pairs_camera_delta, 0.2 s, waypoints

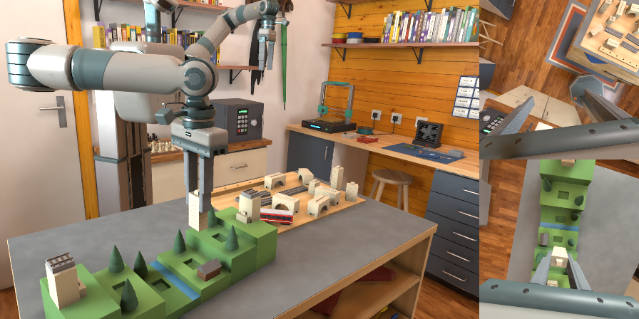R -88 91 708, -4 95 30, -69 -24 68, 35. L 122 -430 1554, -4 96 29, -35 26 -90, 128. Base. Camera 470, 4 -96 -29

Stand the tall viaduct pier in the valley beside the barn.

R: position x=-10 y=+52 z=-5 rotation rx=-0.4 ry=-0.5 rz=-0.4 grip=-35 | L: position x=+0 y=-1 z=+0 | base forward=+0 left=+0 turn_left=+0.0
